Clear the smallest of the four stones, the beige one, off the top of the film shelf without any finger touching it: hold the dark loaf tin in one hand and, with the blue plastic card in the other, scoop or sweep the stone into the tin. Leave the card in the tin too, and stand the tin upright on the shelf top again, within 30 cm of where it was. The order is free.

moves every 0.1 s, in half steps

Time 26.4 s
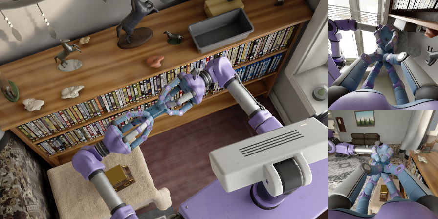C566 R487833397418500443460571558000t500492677i508503678m493506676r484496671 L473834384583487554475578557008t500514679i512500680m500487679r486500679

Lt500499500i499500499m500501499
Lt500489493i482500488m501518489r517500489
Lt500478484i466500473m501534474r532500474
Lt500470476i455500461m500544462r542500461
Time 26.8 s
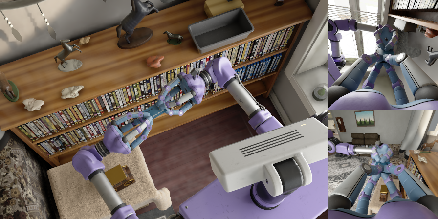C566 R486833397417500443460571558000t500492677i508503678m493506676r484496671 L473834384583487554475578557002t500511678i510500678m500489678r490500678

Lt500471478i457499463m501542464r540500464
Rt500522484i466497473m510469476r516504490 Lt500473479
Rt500525481i462497468m510466471r519504486
Rt500528478i459497463m510462467r523504483
hold
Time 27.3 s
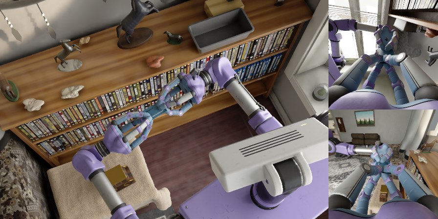C566 R486833397417500444460571558000t500492677i508503677m493506676r484496670 L473834384583487554475578557000t500510677i509500678m499490678r490500678

Rt500521484i467498474m508470476r517503488
R504500502t500507496i488499493m503489494r506501497
R508500506t500499500i501500500m500501500r499500500
R522498515t500497500i503500500m500503500r497500500 L496498501499498501500
